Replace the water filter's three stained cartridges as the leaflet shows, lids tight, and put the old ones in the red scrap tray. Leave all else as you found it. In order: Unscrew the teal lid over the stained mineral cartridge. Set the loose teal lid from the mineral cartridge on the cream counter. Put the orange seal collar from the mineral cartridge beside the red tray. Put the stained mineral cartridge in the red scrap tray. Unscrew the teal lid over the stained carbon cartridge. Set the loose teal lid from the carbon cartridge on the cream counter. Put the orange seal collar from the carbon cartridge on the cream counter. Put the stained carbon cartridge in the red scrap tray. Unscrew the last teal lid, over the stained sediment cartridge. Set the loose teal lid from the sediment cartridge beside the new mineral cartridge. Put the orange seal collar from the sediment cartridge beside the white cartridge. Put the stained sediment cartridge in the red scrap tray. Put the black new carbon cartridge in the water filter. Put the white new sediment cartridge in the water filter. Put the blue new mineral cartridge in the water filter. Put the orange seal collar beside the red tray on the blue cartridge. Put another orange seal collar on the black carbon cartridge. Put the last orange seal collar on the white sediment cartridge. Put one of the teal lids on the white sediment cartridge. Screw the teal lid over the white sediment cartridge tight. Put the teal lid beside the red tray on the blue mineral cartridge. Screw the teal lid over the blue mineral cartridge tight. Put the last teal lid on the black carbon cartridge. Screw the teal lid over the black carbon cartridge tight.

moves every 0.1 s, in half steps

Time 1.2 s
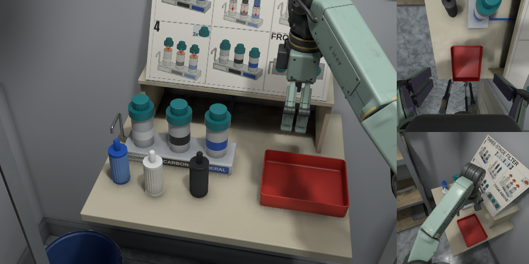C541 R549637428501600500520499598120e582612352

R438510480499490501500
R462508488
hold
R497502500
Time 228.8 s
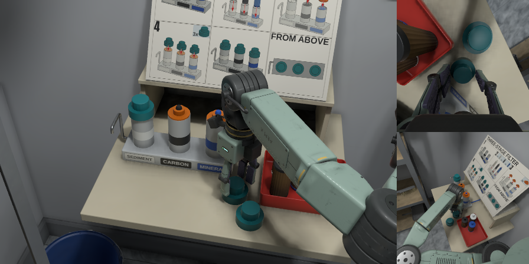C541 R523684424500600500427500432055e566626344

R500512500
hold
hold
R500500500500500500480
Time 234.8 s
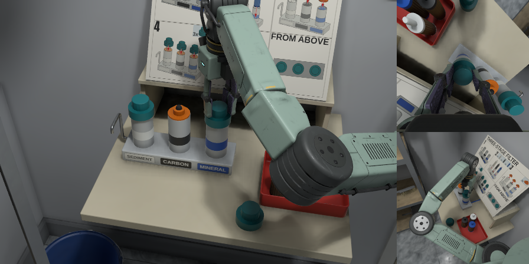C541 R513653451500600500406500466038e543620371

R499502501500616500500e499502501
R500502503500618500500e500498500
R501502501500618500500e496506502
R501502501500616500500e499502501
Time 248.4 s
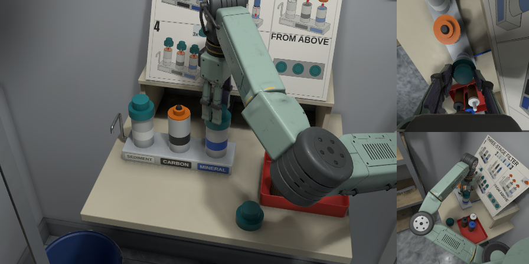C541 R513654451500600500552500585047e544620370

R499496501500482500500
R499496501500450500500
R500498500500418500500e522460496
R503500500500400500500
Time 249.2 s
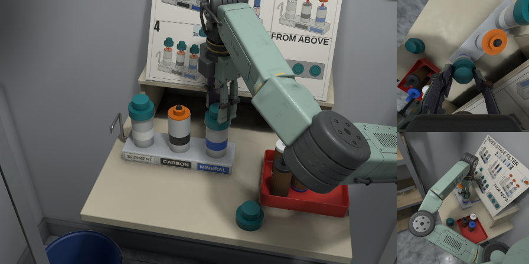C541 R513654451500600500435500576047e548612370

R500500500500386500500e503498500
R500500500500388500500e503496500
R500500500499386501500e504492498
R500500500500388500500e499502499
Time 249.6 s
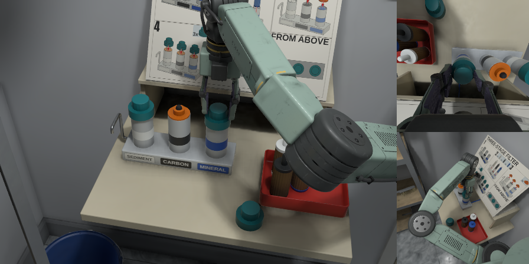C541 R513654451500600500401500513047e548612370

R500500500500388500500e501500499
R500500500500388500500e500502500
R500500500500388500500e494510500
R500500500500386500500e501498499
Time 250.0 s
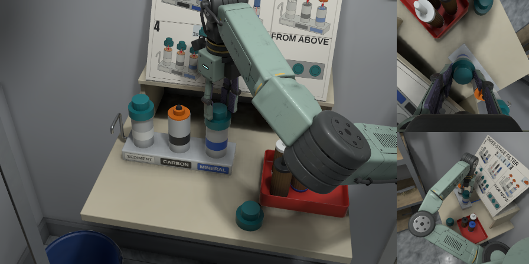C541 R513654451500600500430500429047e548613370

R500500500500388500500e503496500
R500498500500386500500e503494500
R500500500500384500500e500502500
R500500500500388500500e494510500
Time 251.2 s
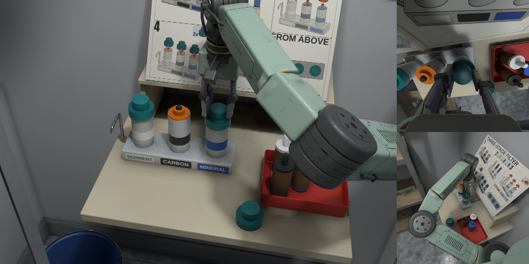C541 R513654451500600500594500467038e549610370

hold
hold
hold
hold
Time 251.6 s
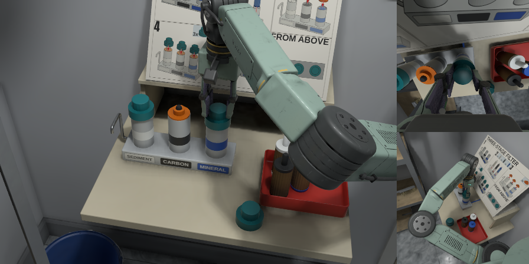C541 R513654451500600500594500467038e549610370

R500500500500540500500
R500500500500582500500
R500500500500606500500
R500500500500612500500
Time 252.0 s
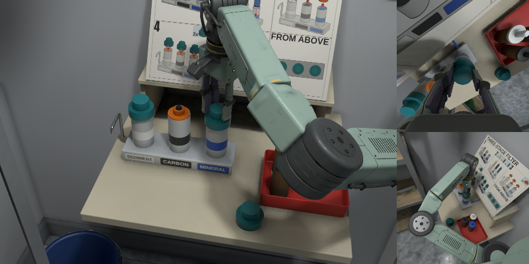C541 R513654451500600500560500420038e546616370

R500500500500612500500
R501500499500614500500e487524502
R501500499500616500500e500500500
R501500499500618500500e500500500
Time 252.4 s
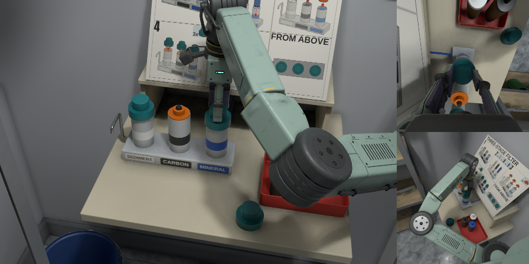C541 R513655451500600500481500402038e543621370

R501500499500616500500e500500500
R501500499500614500500e499502501
R501500499500612500500e504490501
R501500499500614500500
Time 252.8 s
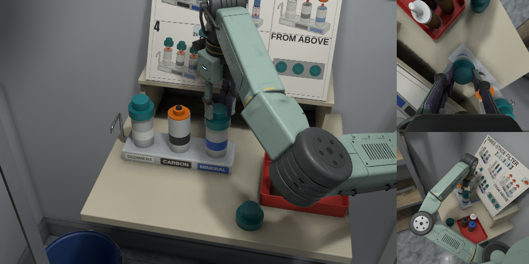C541 R513655451500600500414500449038e543621370

R501500499500614500500e500500500
R501500499500614500500e503494500
R501502499500614500500e504492498
R501500499499616501500e497506500
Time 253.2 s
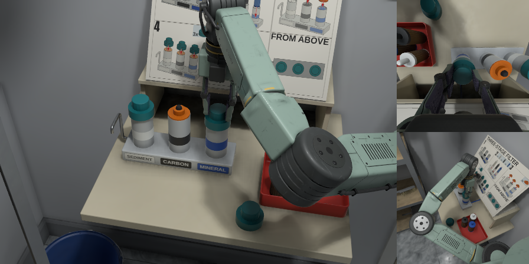C541 R513655451500600500404500529038e543621370

R501500499499614501500e500502500
R501500499500614500500e504494498
R501500499500610500500e503496497
R501500499500606500500e501498499
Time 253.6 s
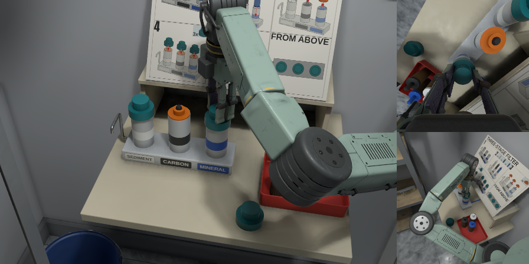C541 R513655451500600500456500590038e543621370

R501500499500598500500e501498499
R501500499500590500500
R501500499500578500500e499506499
R501500499500564500500e506490500
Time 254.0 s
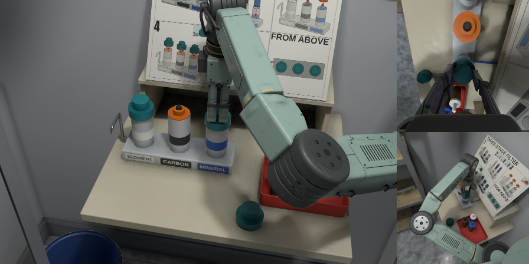C541 R513655451500600500516500599038e543622370

R501500499500554500500
R500500497500546500500
R500500497499530499500
hold
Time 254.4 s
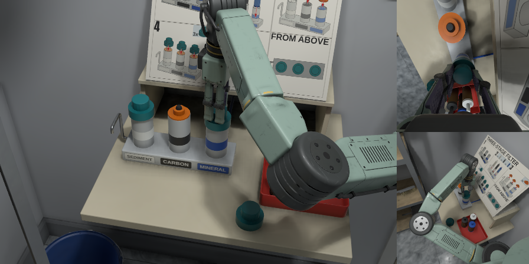C541 R513655451500600501541499591038e543623370

hold
R499502499497516500500
R499502499497530500500e504488501
R499502499499536501500e511478496
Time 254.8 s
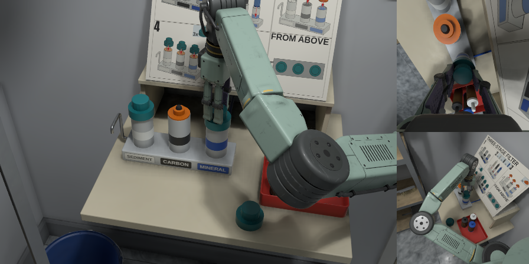C541 R513655451501600500550500586038e543622371

R499502499500530500500
R500502500500520500500
hold
hold
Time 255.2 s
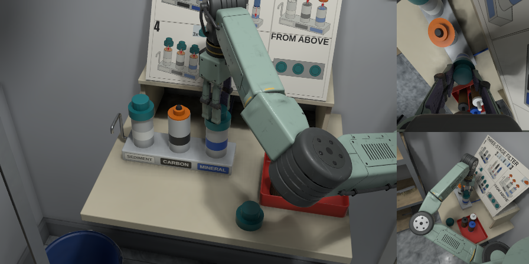C541 R513655451500600500562500579038e543621370

R500500500500500500500
hold
hold
hold
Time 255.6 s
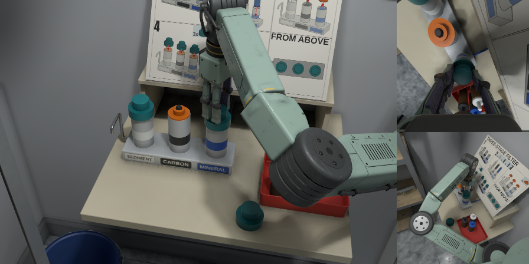C541 R513655451500600500562500579038e543621370

R500500500500500500517
hold
hold
hold
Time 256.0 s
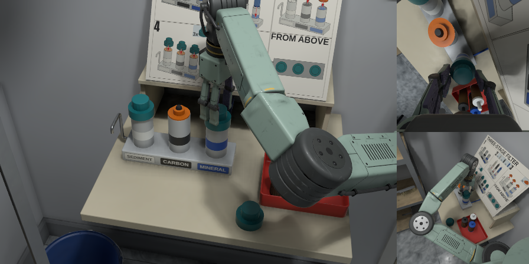C541 R513655451500600500562500579055e543621370

hold
hold
R500482500500498500500
R501464496500490500500
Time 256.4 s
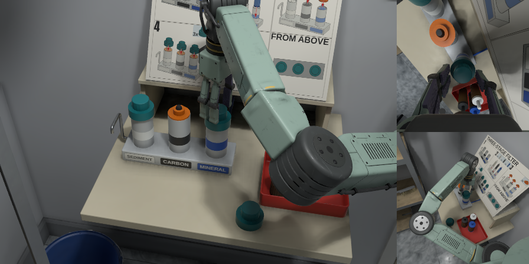C541 R513652451500600500561500579055e543620370

R506454484500468500500
R512458468500446500500
R521478443500430500500
R529504422500420500500e570476433
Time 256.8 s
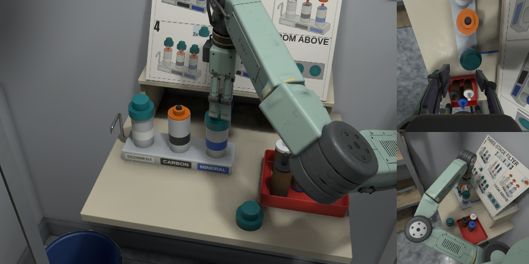C541 R516646442500600500523500597055e550614366

R534524410499408499500e585480423
R533534412499402499500e575504425
R530542415500398500500e569520428
R529550416501396499500e572524433
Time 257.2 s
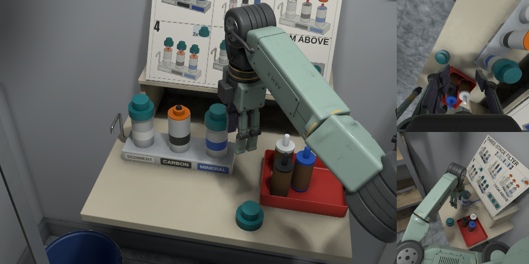C541 R523654424499600500453499588055e566614350

R529556422501400499500e566534441
R528560426499402499500e568528448
R523568438499410499500e567514460
R521574446499416499500e566502470
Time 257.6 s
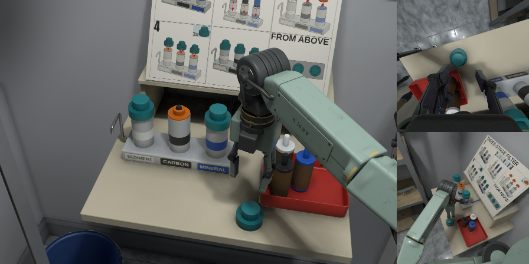C541 R529668409500600500407500538055e581619339

R514566467500428500500
R506550484500442500500
R501528496500466500500
hold
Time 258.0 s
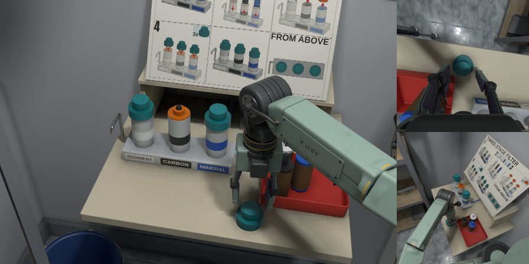C541 R530677406500600500400500504055e588619336

hold
hold
R500500500
hold
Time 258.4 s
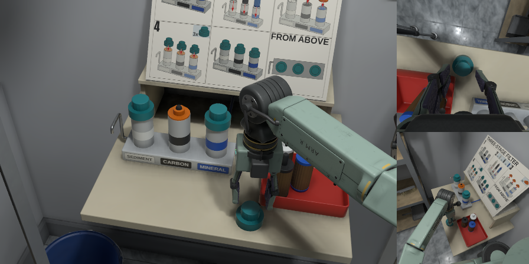C541 R530677406500600500400500504055e588619336

hold
R500510500
R500522500
R500528500
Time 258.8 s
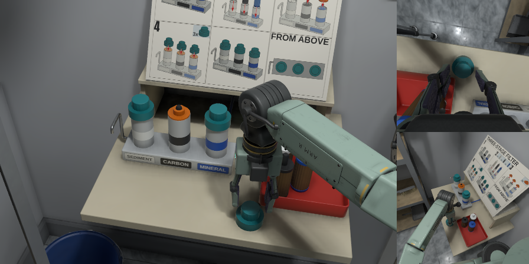C541 R530680406500600500400500504055e588619336

R500530500
R500526500
R500522500
R500516500
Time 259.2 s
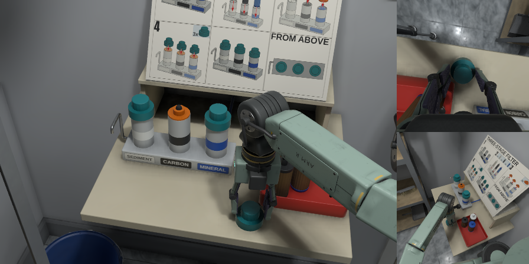C541 R530685406500600500400500504055e587622335

R500510500
hold
R500502500
R500500500500500500480
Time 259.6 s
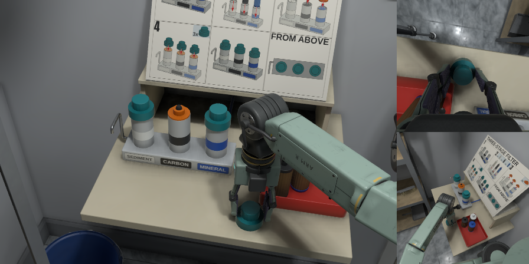C541 R530686406500600500400500504055e587622335

hold
hold
hold
hold
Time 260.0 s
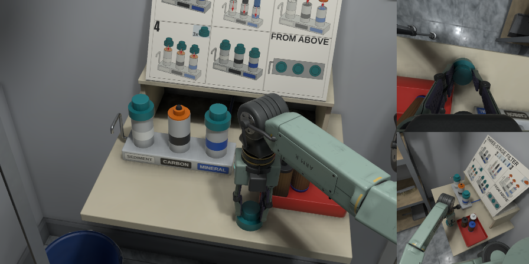C541 R530686406500600500400500504038e587622335

hold
hold
hold
R500494500
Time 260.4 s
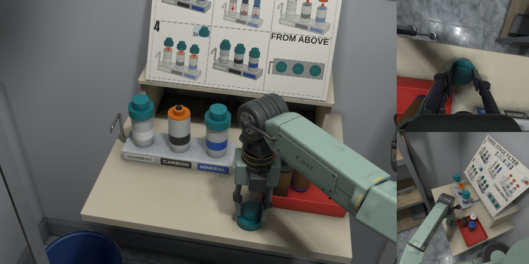C541 R530686406500600500400500504038e587622335

R500484500500496500500
R500474500500484500500e503490503
R499466501500468500500e496506499
R496454504500450500500e495490506
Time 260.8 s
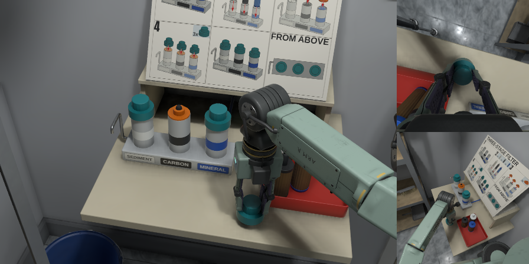C541 R530680406500600500401500488038e587622335

R491442510500434500500e488480513
R482428524500422500500e473468524
R468422539500416500500e452472533
R459420552500408500500e427486540
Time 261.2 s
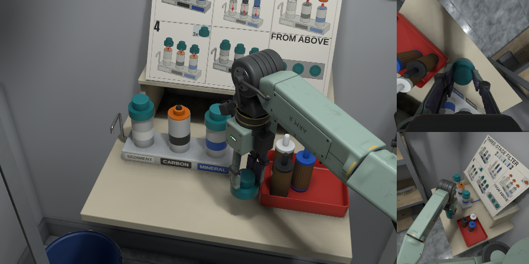C541 R525664412500600500424500435038e582616340

R454428561500404500500e417492549
R449436567500400500500e417486558
R443442570500396500500e423478566
R441446576500392500500e434466575
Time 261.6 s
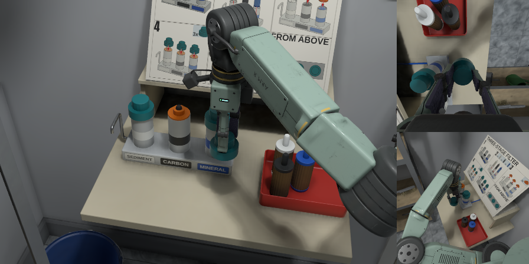C541 R514650426501600500489500401038e564613352

R441452576500394500500e438470579
R441458576500398503500e438484579
R438464579500400503500e443484583
R436470582500402503500e442490590
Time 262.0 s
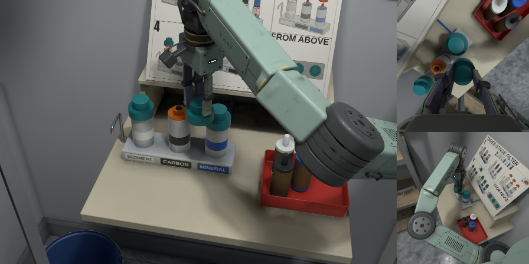C541 R501642442501600500559499419038e551608369

R437482580499408501500e450492589
R447506566499414501500e466494572
R462530546500422503500e474508544
R479546524500430503500e479528511
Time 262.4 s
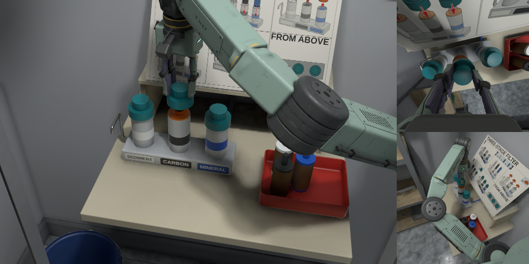C541 R491644455500600500594500466038e543607385

R491550508501444501500e488526492
R499534499501466501500
R501512499
hold
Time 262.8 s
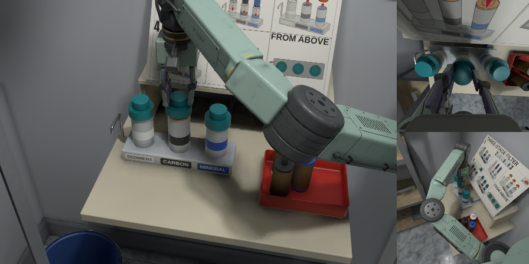C541 R491650455500600500599500487038e541611383

hold
hold
R500502500
R500504503
